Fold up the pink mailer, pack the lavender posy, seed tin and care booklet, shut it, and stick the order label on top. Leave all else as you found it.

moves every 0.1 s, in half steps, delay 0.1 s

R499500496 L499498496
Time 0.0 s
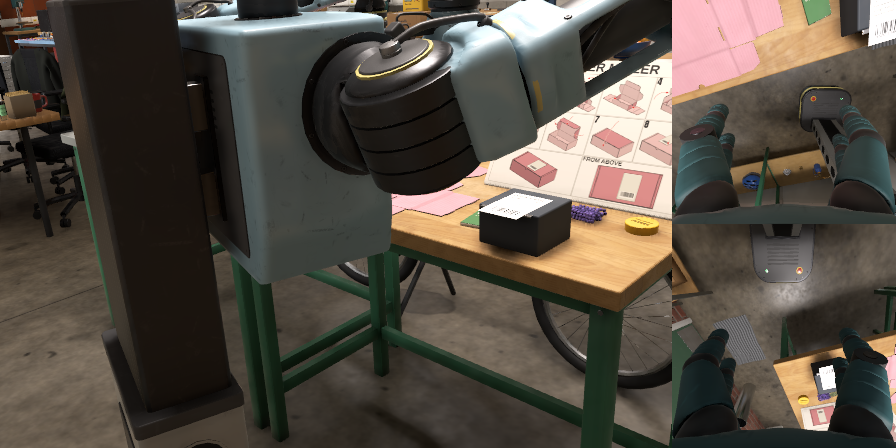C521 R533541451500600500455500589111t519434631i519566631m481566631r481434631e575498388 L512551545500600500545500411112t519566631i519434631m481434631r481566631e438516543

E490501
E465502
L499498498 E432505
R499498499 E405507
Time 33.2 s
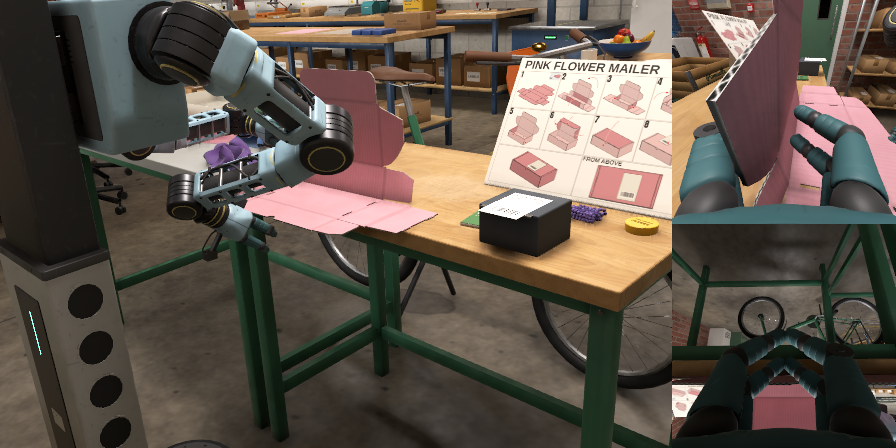C521 R453622569556564553432500573000t518495631i519508630m481506630r481493630e490559519 L472585639582517445444502417031t518521630i519474630m481473631r481519630e377570612

L461494546505498496500
L431490581506498495500
L404488603m500501500
R498500499 L398486589520500497500t500513500i500488500m500488500r500513500
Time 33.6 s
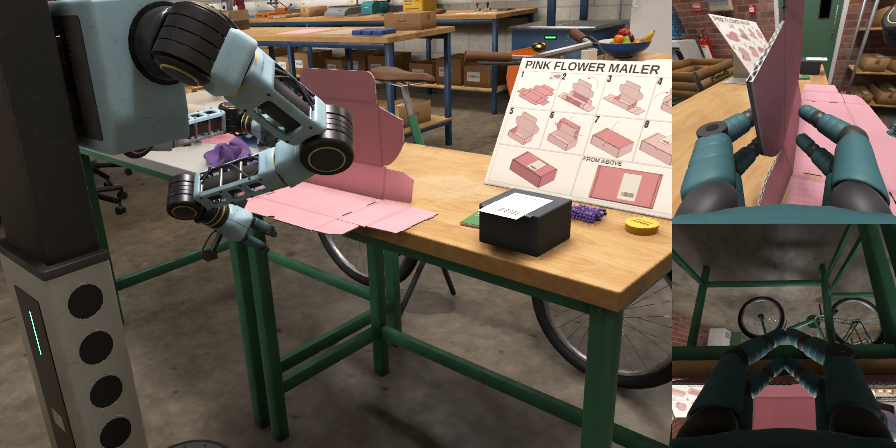C521 R453622569556564553431500573000t518495631i519508630m481506630r481493630e490559519 L466584647582517446444505417030t518523631i519477631m481477631r481522631e374567616

L403486548544502500500t500525500i500476500m500476500r500525500
L414484502570506502500t500531500i500466500m500465500r500535500
L421484472585510506500t500526500i500472500r500529500
L432482460590516506500i500482499m500482499
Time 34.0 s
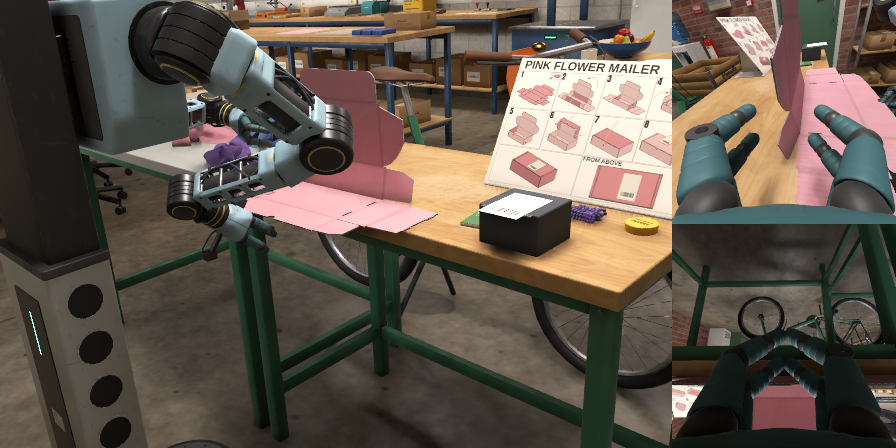C521 R453622569556564552431500573000t518495631i519508630m481506630r481493630e490559519 L451583655582530451443525421080t518549631i519452632m481452632r481547632e361568617

L443484456591522508500e405494487
L464486451589528511500
L485488447588532512500t500501500
Rt500501499 L508490442585536516500
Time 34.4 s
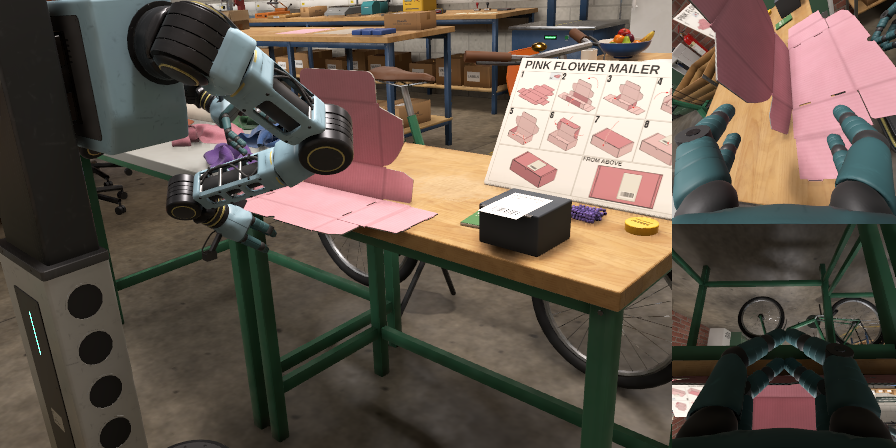C521 R453622569556564552432500573000t518495631i519508630m481506630r481493630e490559519 L442581649575556463434555449103t518560631i519440631m481440631r481560631e348567615

L532492437583540519500
L547496433579544524500
L559498429577546527500
L563498427573550529500
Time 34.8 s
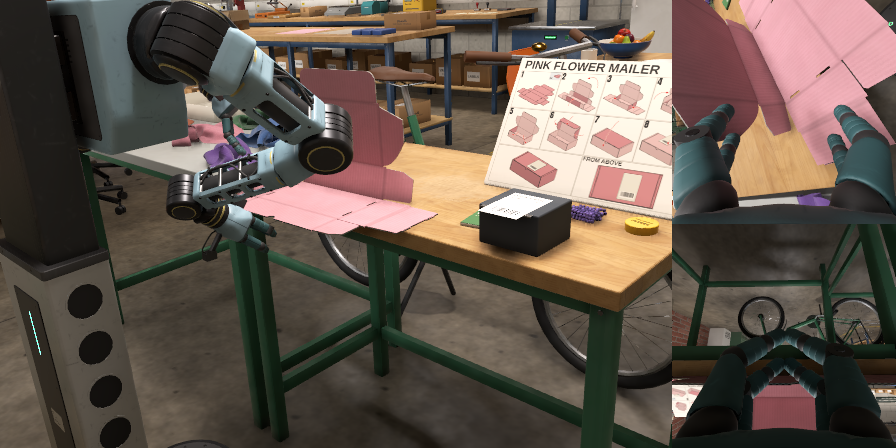C521 R453622569556564552432500573000t518495630i519508630m481506630r481493630e490559519 L446581639560577479421560493104t518560631i519440631m481440631r481560631e350563620

L567500425571552532500
L569502424566556536500
L570504422563558539500
L568506421558558543500
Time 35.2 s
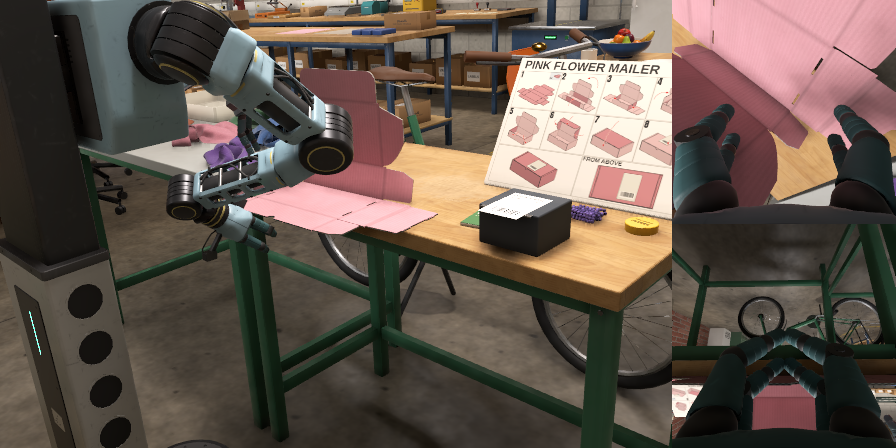C521 R453622569556564552432500573000t518495630i519508630m481506630r481493630e490559519 L457582628541591497416539537104t518560631i519440631m481440631r481560631e366560625

L569508419554560548500
L574542430540550544500
L583598454518534536500
R496508495t500502500 L576632481502516524500
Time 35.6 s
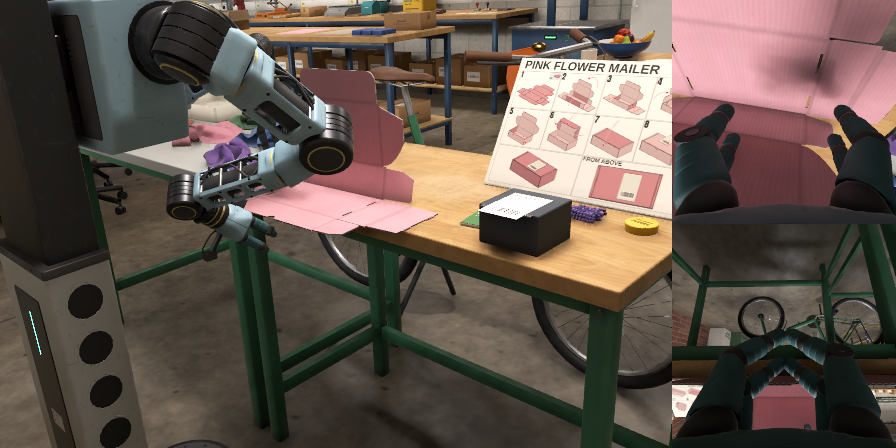C521 R453622569556564553432500573000t518495630i519508630m481506630r481493630e490559519 L468586617519597514426505568104t518560631i519440631m481440631r481560631e389555623

R493520490500496500500e496502502 L554630500
R494522491500494500500t500502499 L528600506
R502510497i500496499 L509570504
R511492508500496500500t500502499 L502548501
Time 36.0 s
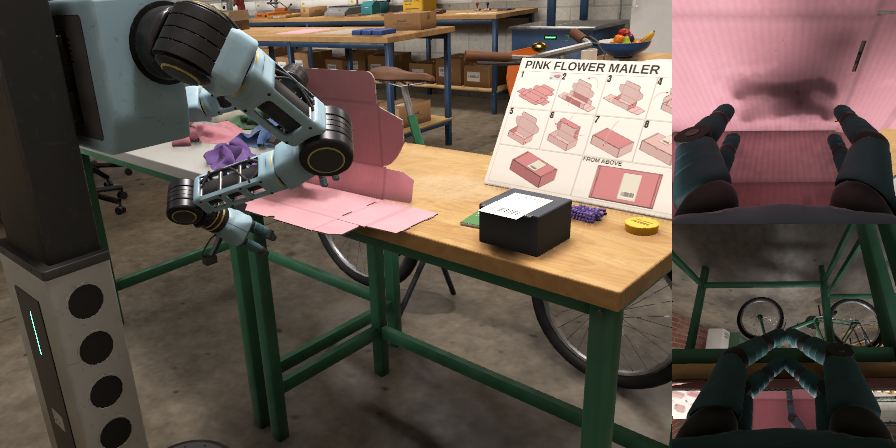C521 R452625568555564554430500572000t518495631i519508630m481506630r481493630e489560519 L477605617511599513430499571104t518560631i519440631m481440631r481560631e395557617

R520478517 L500538500
R520476517 L500528500498500499500
hold
R508492506
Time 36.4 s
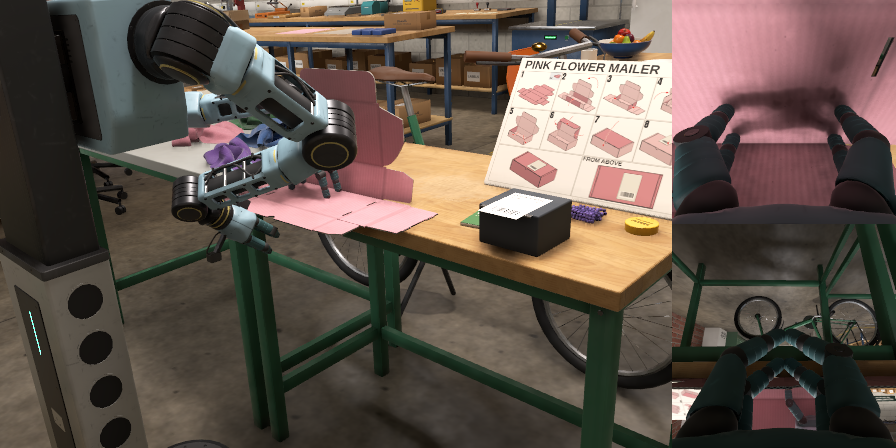C521 R455622570554564554429500571000t518495631i519508631m481506630r481493630e492557519 L477609617512599512430500571104t518561631i519440631m481440631r481560631e395558617

hold
hold
Lt500498501i500499501
R502496501
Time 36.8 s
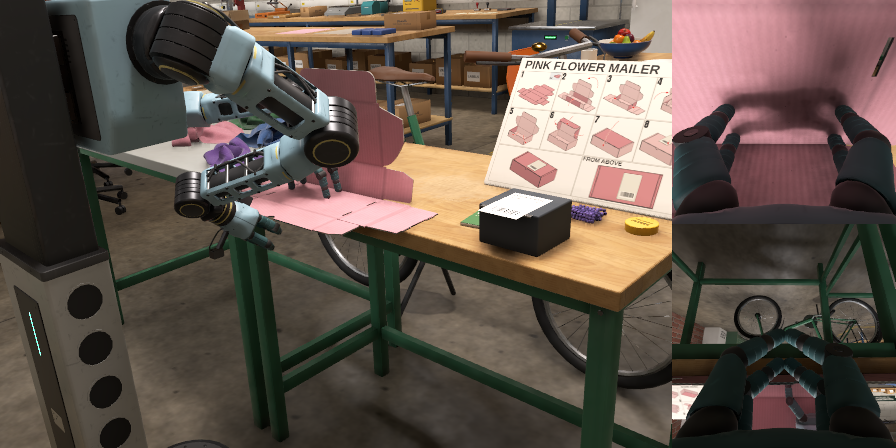C521 R455621570554564554429500571000t518495631i519508631m481506630r481493630e492557519 L477609617511599511430500571104t518561631i519441631m481440631r481560631e395558617

R508482509 L497522500498500503500
R515466516498500503500 L497522500494500505500
R515450516491500508500 Lt501498500i500499500
R513442512485500514500
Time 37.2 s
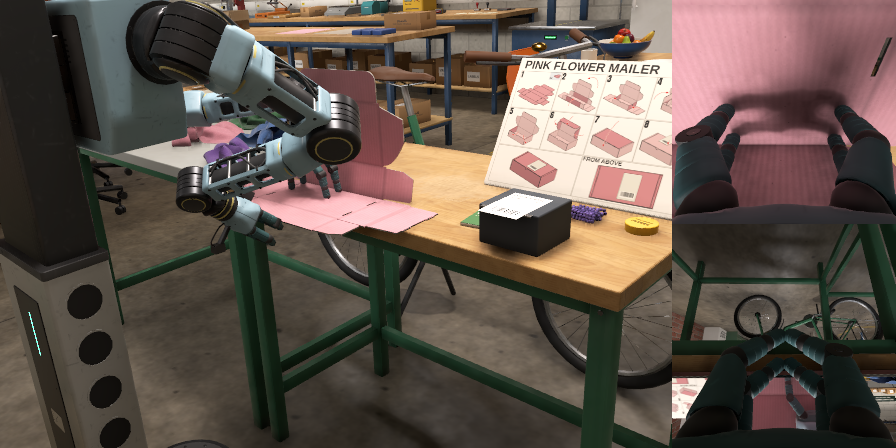C521 R457617572553566553429500571000t518495631i519508631m481507630r481494630e495554519 L477609617509599508430500571104t518561631i519440631m481440631r481560631e397557616

R512436511485500514500e535456496 Lt501497501
R515434516488500513500
R522436524491500508500
R527442530
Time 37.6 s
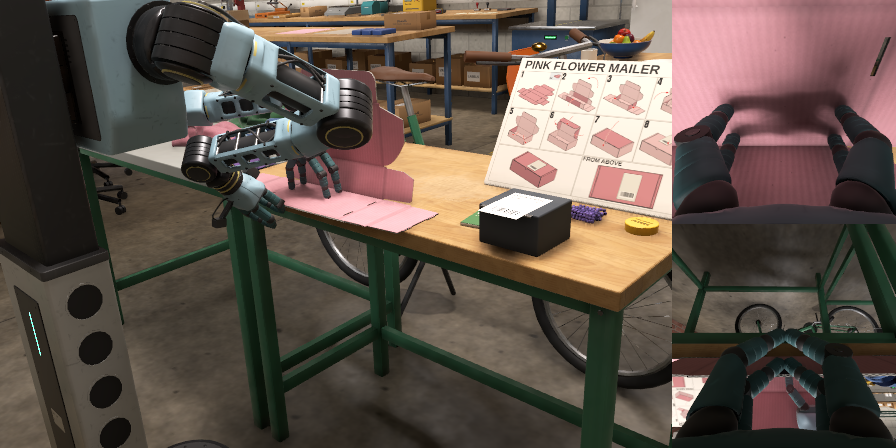C521 R459608573548573548429500571000t518495631i519508631m481507630r481493630e500548518 L477609617508599508430500571105t519561631i519439631m481440631r481560631e397557616

R534450535
R540458537
R552468534 Lt501496501
R564478527
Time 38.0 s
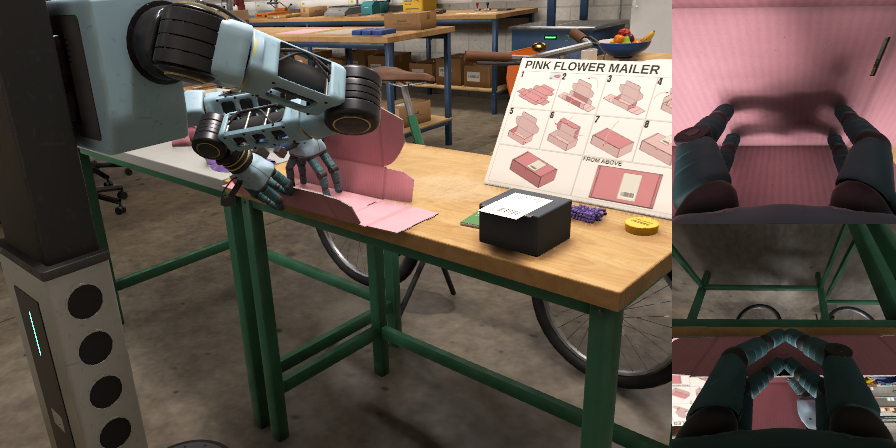C521 R464601579547574547429500571000t518495631i519508631m481507631r481493630e503543517 L477609617508599508430500571105t519561631i519439631m481440631r481560631e397557616

R573490519r500504499
R575500516500500500500m500495498 Li500501501
R573510512496500505500
R571516512489500512500e523470465
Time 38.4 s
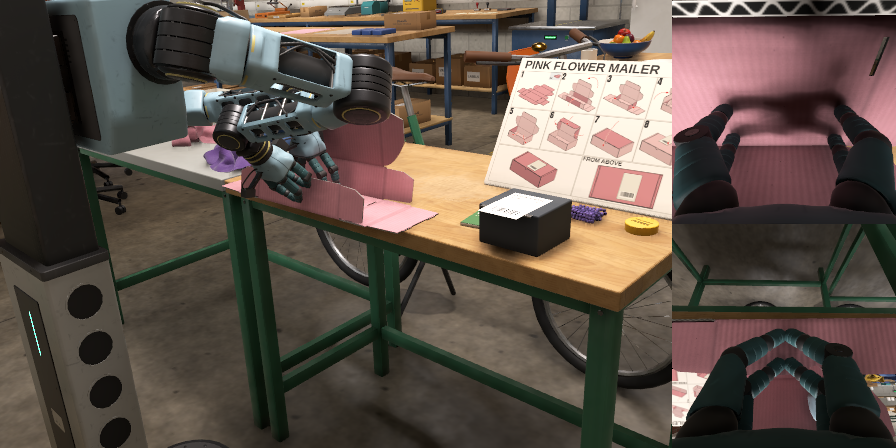C521 R475600581547575547429500570000t518495631i519508631m481507630r481494630e508538511 L477609617508599508430500571105t519560631i519439631m481440631r481560631e397557616

R563518509475502524500 L497520498500498500500t500497502
R557518507462502534500 Li500502501
R544518510456502542500
R532518514457500545500
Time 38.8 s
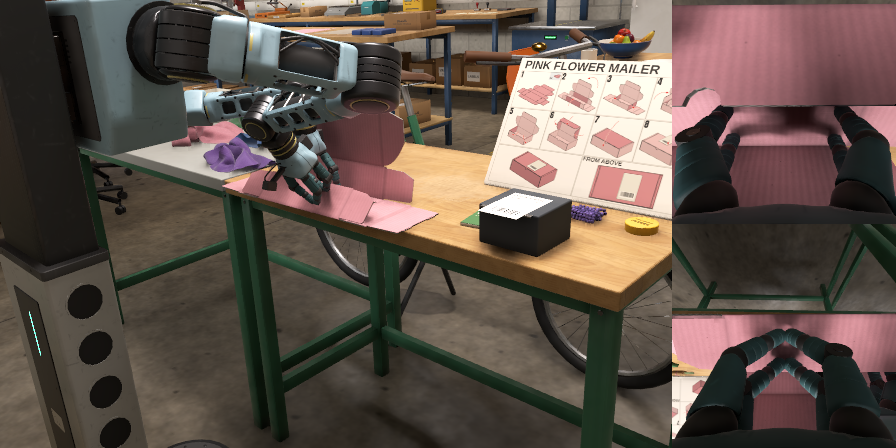C521 R483602582535587534429501570000t518495631i519508631m481507630r481495630e511533507 L477609617508599508429500571105t518560631i519439631m481440631r481560631e397557616

R527520515462502542500m500496499
R524526515468502533500r500502499 Lt502497501i500503501
R521532513479502522500 Lt502498500m500501500r500499500
R519536511486502512500r500501500 Lt501496501i500508502m500507502r500493502
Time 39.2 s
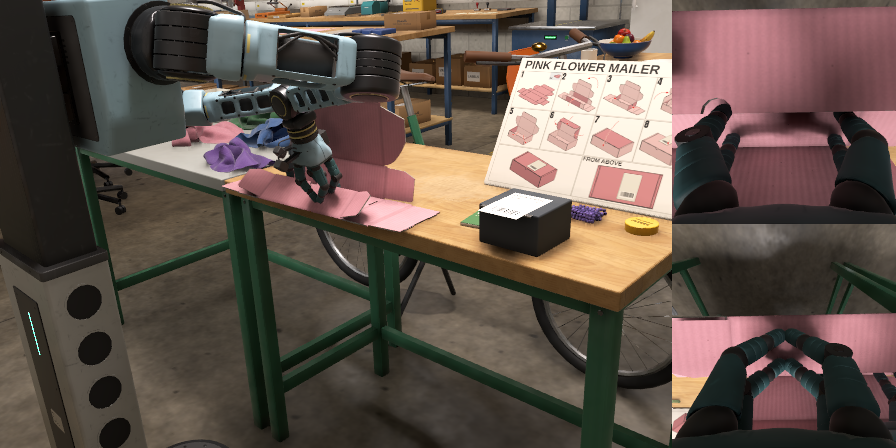C521 R484602583517597519428499570000t518495631i519508631m481507629r481495629e511531509 L477609616508599509429499571106t517560631i519438631m481440631r481560631e397557616

R517538510m500497500 Lt501494501i500512503m500510502r500489502
Li500511503m500508502r500492502
Lt501495501i500509502m500503500r500497500
R515534506 Lt501496501i500508502m500498500r500502500
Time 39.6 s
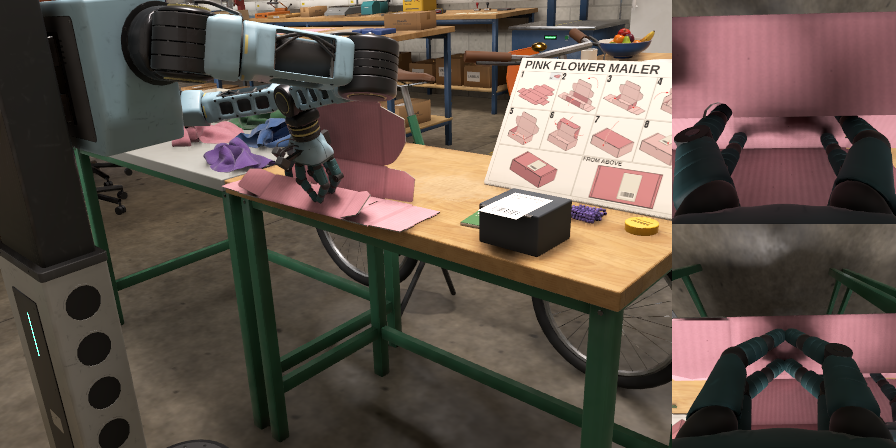C521 R484603583517597518429499570000t518495631i519508631m481507628r481494628e510531509 L477609616509599509429500571106t517560631i519438631m481448633r481551633e397557616

R511516498m500498501 Lt501497501i500506501m500496499r500504499
R504498488r500501501 Li500505501m500496499r500505499
R491482476e508484486 Lt501498501m500496499
R474470464e509480484 Li500504501m500497499r500503499
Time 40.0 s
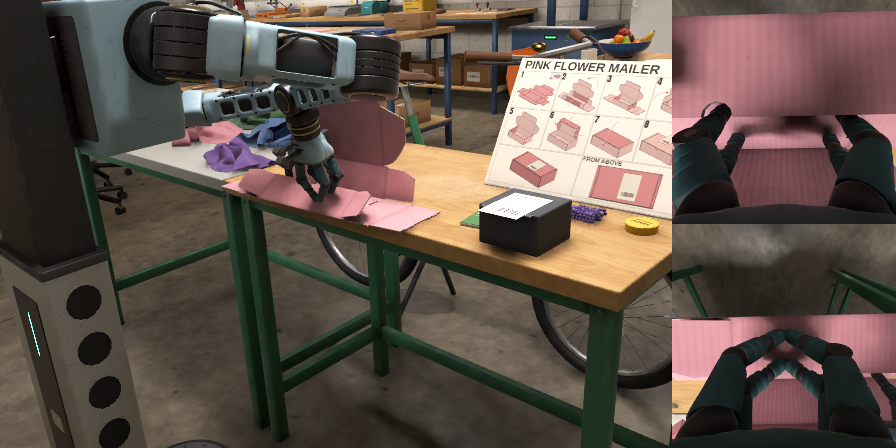C521 R484602582516597517429499570000t518495631i519508631m481508629r481494629e511530508 L477609616508599508430499571107t518561631i519438630m481445632r481556632e397557616

R458468452e509482482 Lm500497499r500503499
R449476445498500503500e509492474
R452496427503500512500r500502499e512500444 Li500503502
R461510414511504523500t500502499i500497498 Lt500498501
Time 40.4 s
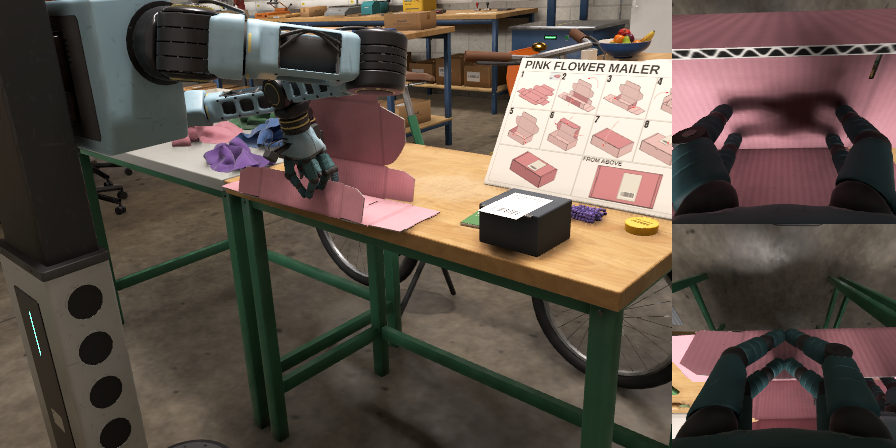C521 R477597574514598516429498570000t518495631i519508631m481507630r481493630e513528504 L477609616507599508430499571107t519562631i519438630m481442631r481558631e397557616

R479514410518526536500t500495501i500504500m500504501r500495501 Lm500499500
R496510418520552547500t500482501i500516501m500517502r500483502 Li500503501r500501500
R511504428519574556500t500480500i500523501m500525501r500475501
R517502436515582561500t500479500
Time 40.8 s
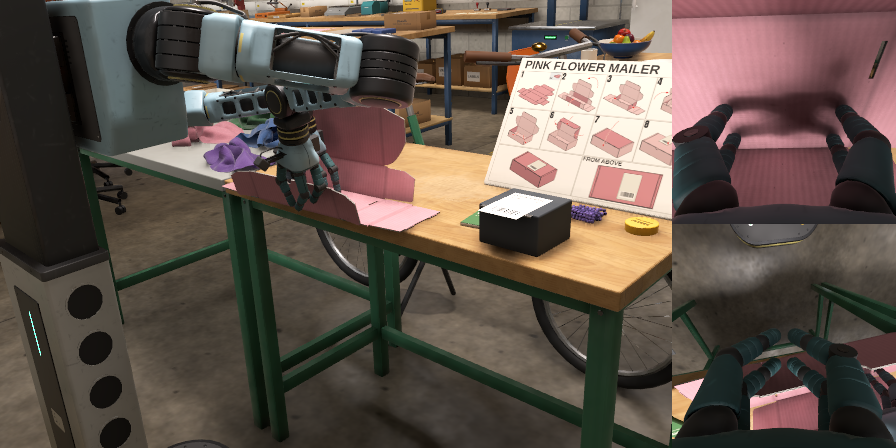C521 R475599560496597526448476582022t518481632i519519631m481519632r481481631e514530482 L477609616508599508430500571107t519562631i519439630m481441631r481559631e397557616

R524506441510584564500 Li500502501
R529510444506584566500r500495500
R535516449502582568500t500498500m500501500
R542518454498582570500
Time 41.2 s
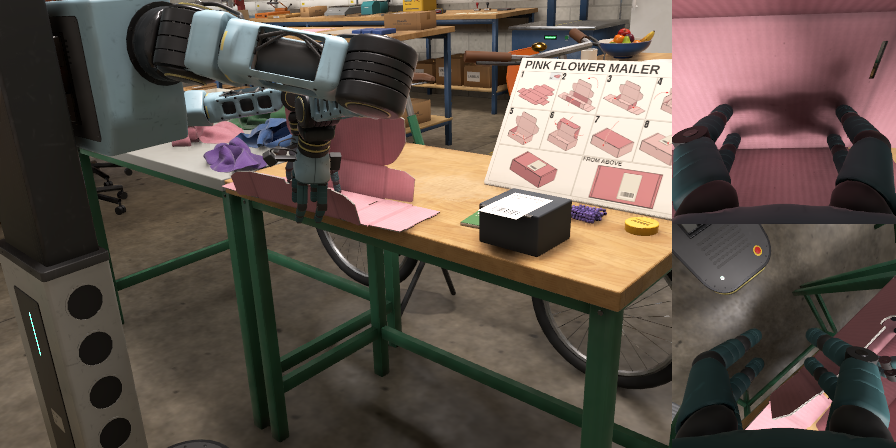C521 R478600551477590536501463593046t518469631i519531631m481532631r481468631e508527461 L477609616508599508430500571107t519562631i519439630m481441631r481559631e397557616

R545520456491578573500i500499500r500501500
R546522457487576575500t500501500i500499500m500499500
R546524457483572577500
R544522460481566576500m500499500r500501500
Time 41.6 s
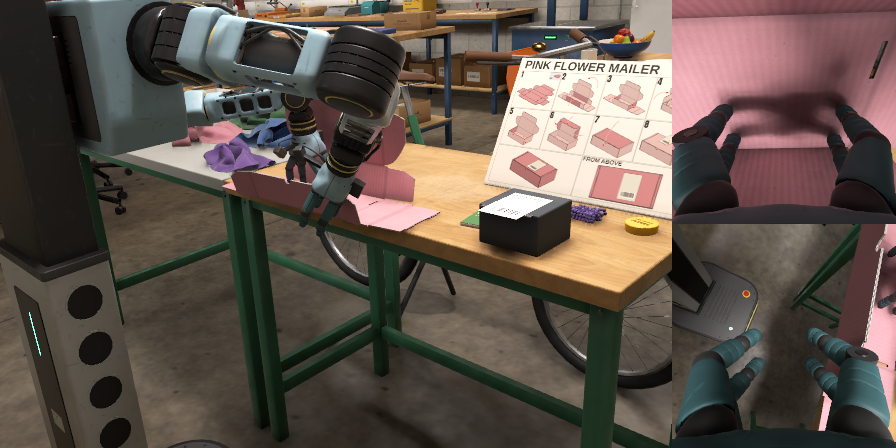C521 R485603544459579545552480583045t518469631i519531631m481531631r481469631e504524452 L477609616508599508430500571107t519562631i519439630m481441631r481559631e397557616

R533516472486546557500
Li500503501
R505502496498510513500 Lr500499500
hold
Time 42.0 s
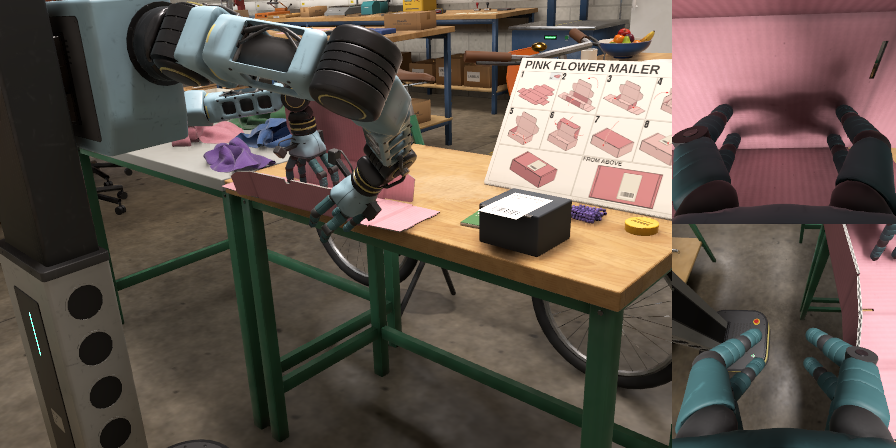C521 R489605540450571550570499571045t518470631i519531631m481531631r481469631e503524451 L477609616508599508430500571107t519562631i519439630m481441631r481559631e397557616

R499500502
hold
Li500502501
R497500500 Lr500501500
R494500498 L494518501 B502499501
R489500494 L491518496 B505499502
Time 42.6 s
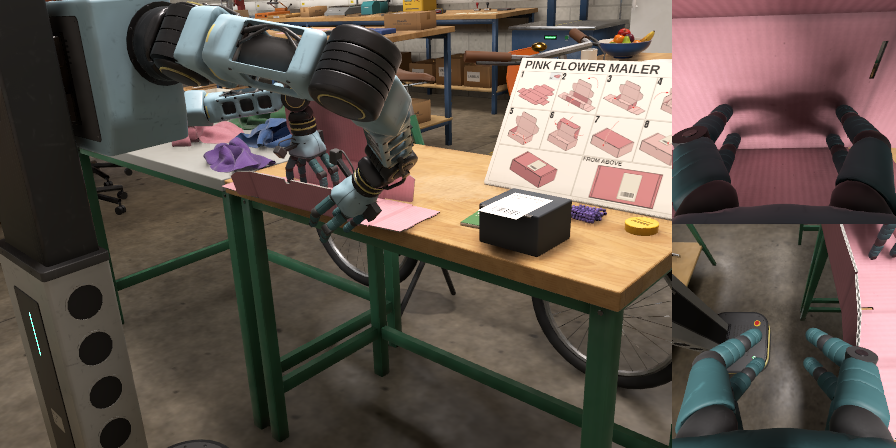C521 R489605540450570550571500571045t518470631i519531631m481531631r481470631e503524450 L477609616508599508430500571107t519562631i519439630m481441631r481559631e397557616

R484502491 L486518492 B508498502
R482502487498502499500 L483518490501500498500 B510498502
R476502482 L478518486 B512497503
R473500480 L476518482i500503501m500501500r500499500 B514497504
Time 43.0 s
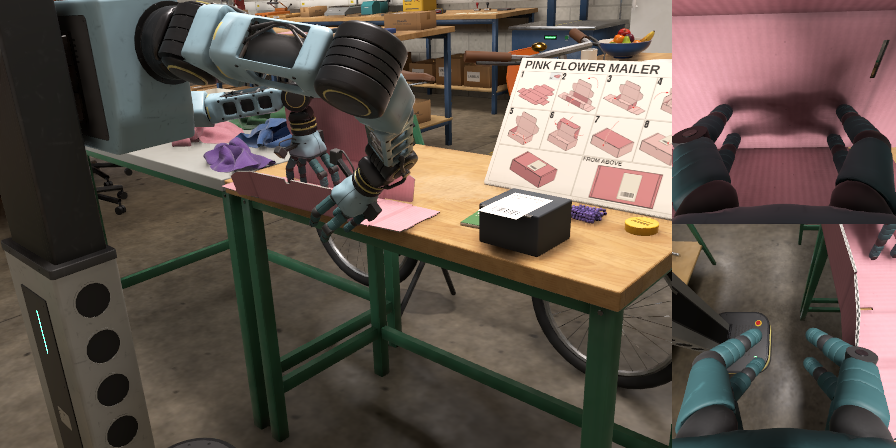C521 R489605540450571550570499571045t518470631i519531631m481531631r481470631e506523451 L477609616508599508430500571108t519562631i519438630m481441631r481559631e398559619

R470500477499502502500 L474518481500500497500 B515496505
R468500476499502502500 L473518480t499497501 B515496505
R467500475 L472518481501502498500 B515496504
R467500474500502500500 L470518480 B515497504
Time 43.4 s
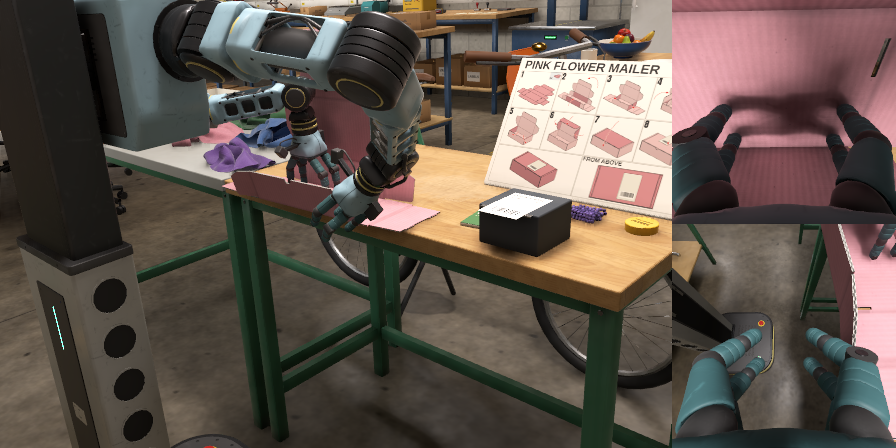C521 R490605540450571550570500571045t518470631i519531631m481531631r481470631e510521453 L478609617507599508429500571108t520563630i519438630m481442631r481558631e398561622

R467500477500502500500 L472518481 B514497504
R470502480 L473518482m500499500r500501500 B513497504
R474500482500502500500 L477518484500502497500 B511497503
R480500484 L481518488i500504502 B509498502
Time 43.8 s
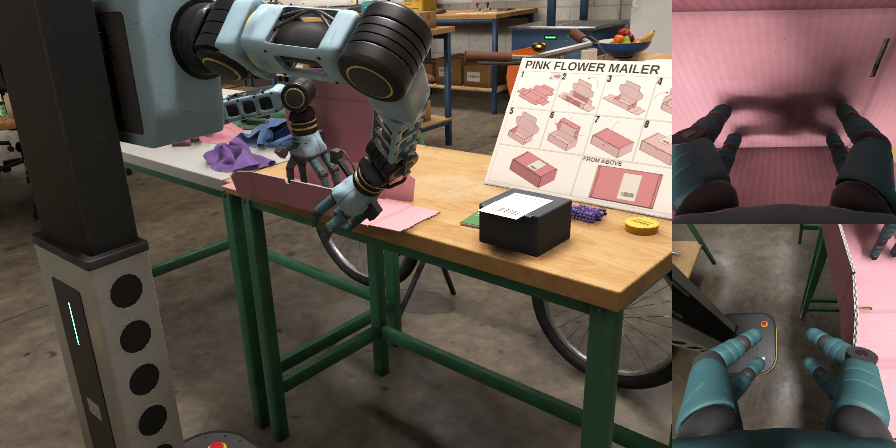C521 R490605541450571550570499571045t518470631i519531631m481531631r481470631e513518454 L478609617507599508429499570108t520562631i519437630m481441631r481559631e399562625

R483500489 L485518490 B506499502
R488500493 B504499501
hold
hold
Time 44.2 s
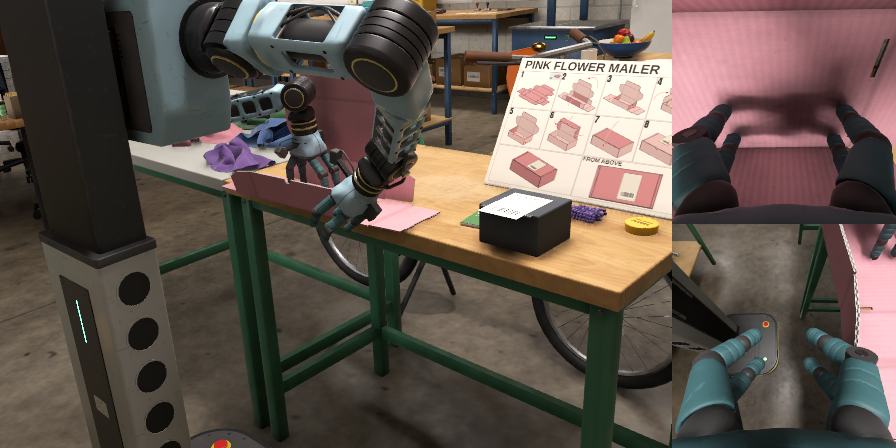C521 R489605540450571550571499571045t518470631i519531631m481531631r481470631e514517454 L478609617507599508429500570108t519562631i519438630m481441631r481559631e399563626

hold
hold
Lm500501500r500499500
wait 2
L499512502500500500500
R502500504 L499522502
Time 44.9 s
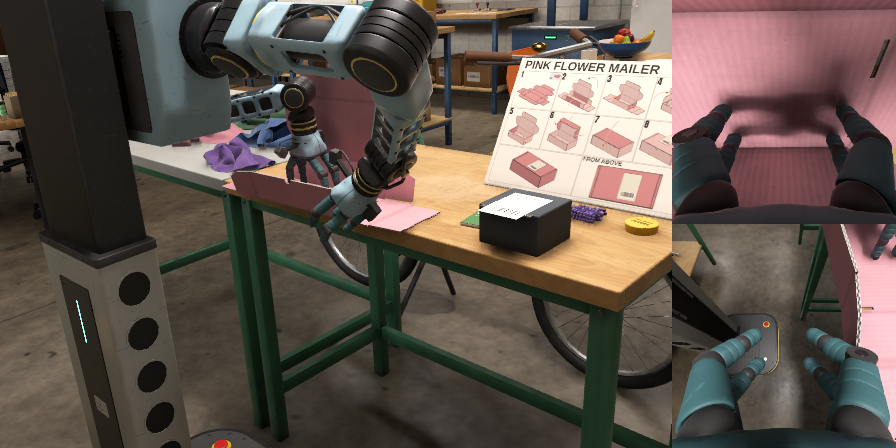C521 R489605540450571550570500571045t518470631i519531631m481531631r481470631e514517454 L478609617507599508429500570108t519562631i519438630m481442631r481558631e399563626

R519496521500498500500 L499524502m500499500r500501500
R537492540499494502500
R548488556
R550484565
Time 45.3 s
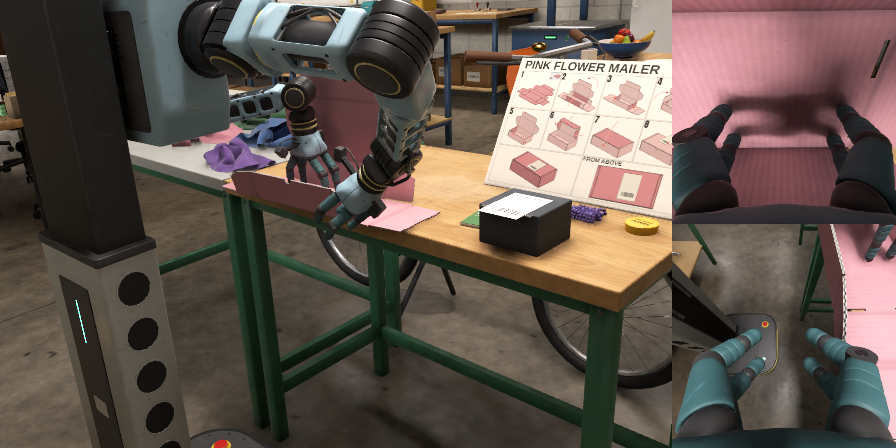C521 R493604544449571549569500573044t518470631i519530631m481531631r481470631e516520457 L478609616507599508429500570108t519563630i519438630m481441631r481559631e399563626

R544482570
R534484576 Lm500501500r500499500
R520486575
R504490569t500501500i500499500m500499500r500501500
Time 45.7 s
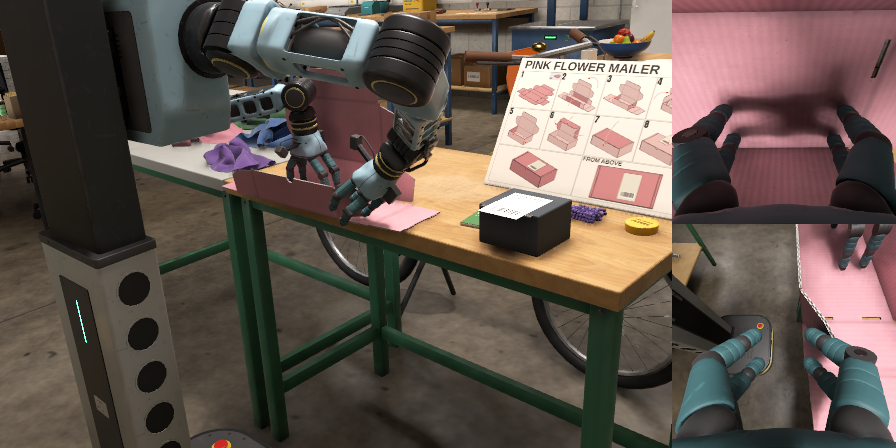C521 R499601555448571548568501573043t518470631i519529631m481531631r481470631e521524464 L478609616507599507429500570108t519563630i519438630m481441631r481559631e399563626

R485492567t500505499i500494499m500493499r500507499
R469494565t500509498i500489497m500487497r500513497
R460498560t500514496i500481494m500480494r500520494 Lm500499500
R455500554t500514496i500481494m500480494r500520494 Lr500501500
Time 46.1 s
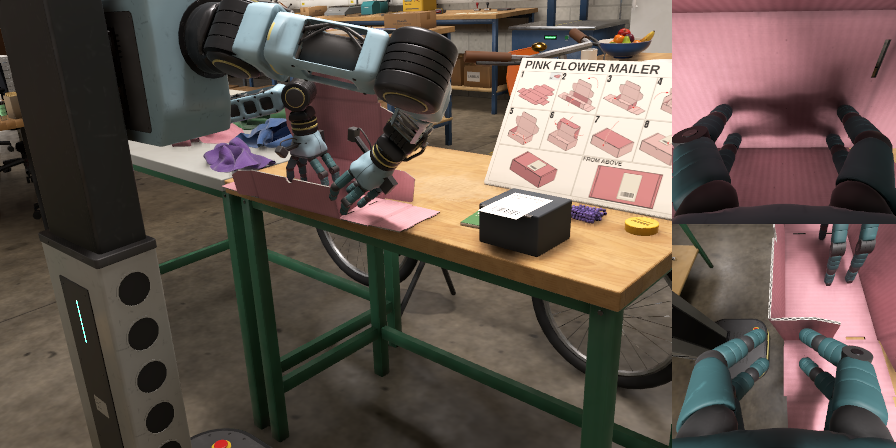C521 R496600565448571548568501573024t518478630i519519629m481520629r481480629e524528471 L478609616507599507429500570108t519563630i519438630m481442631r481558631e399563626

R457502545t500513496i500482494m500482494r500518494
R459504536t500509498i500489497m500490497r500510497
R465506525t500504499i500497499m500498500r500502500
R468506521t500503499i500499500m500498499r500502500
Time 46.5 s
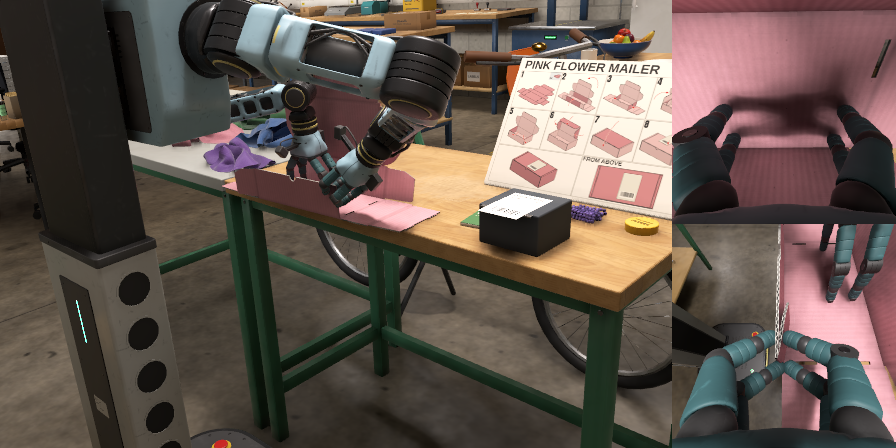C521 R490601570448571548569500573002t518487627i519506625m481507625r481494624e525531475 L478609617507599507429500571108t518564630i519439630m481441631r481559631e399563626

R471506520t500504499i500495498m500495498r500504499 Li500503501m500501500r500499500
R478506518i500493497m500493497e506502515 Lt501494502m500502501r500498501
Rt500509498i500487495m500488495r500509498
Lm500501500r500499500
